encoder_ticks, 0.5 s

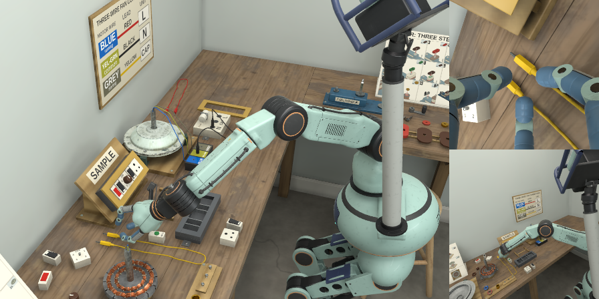R joints -44 52 62 -69 43 -86, 624 430 829, 73 -7 -68, -68 5 -73, 26, tips 0 -21 147, 18 11 147, -18 11 146. Torso joints 158. Base. Camera 86 1452 1894, 20 -80 -57, -96 -26 3
1552,2643,2757,1259,2535,1064,26,0,-21,147,18,11,147,-18,11,146,158,0,0,2048

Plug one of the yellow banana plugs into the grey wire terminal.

1570,2731,2670,1190,2526,1111,27,0,-21,147,19,10,147,-19,11,147,158,0,0,2048
